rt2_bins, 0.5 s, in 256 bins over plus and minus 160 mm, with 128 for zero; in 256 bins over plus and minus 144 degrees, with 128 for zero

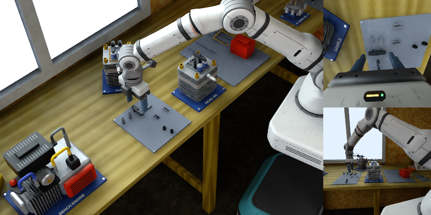R 603 369 48, 0 -1 -100, -98 20 0, 70. Base. Camera -150 1203 1247, 41 -53 -74, -83 -56 -6

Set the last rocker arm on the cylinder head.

0 129 129 122 128 128 128 93 128 128 128
